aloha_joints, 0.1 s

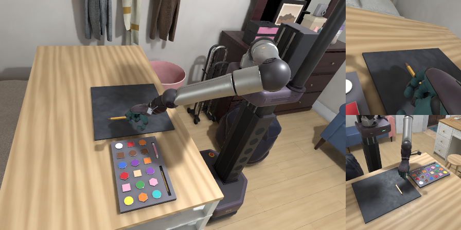R joints -53 82 -58 92 72 15 28, 637 45 939, 20 6 -98, 62 -78 8, 13, tips 17 28 106, 17 67 108, 7 44 74, -10 40 66, -22 39 59. Torso joints 852. Base. Camera 787 699 1591, -34 -69 -64, -93 33 14
[-0.927, 1.429, -1.012, 1.610, 1.262, 0.270, 0.494, 0.13, 0.017, 0.028, 0.106, 0.017, 0.067, 0.108, 0.007, 0.044, 0.074, -0.010, 0.040, 0.066, -0.022, 0.039, 0.059, 0.852, 0.000, 0.000, 0.000]

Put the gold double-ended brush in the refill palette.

[-0.914, 1.582, -1.185, 1.505, 1.174, 0.500, 0.847, 0.14, 0.017, 0.027, 0.106, 0.017, 0.068, 0.108, 0.007, 0.044, 0.074, -0.010, 0.040, 0.065, -0.021, 0.039, 0.059, 0.852, 0.000, 0.000, 0.000]
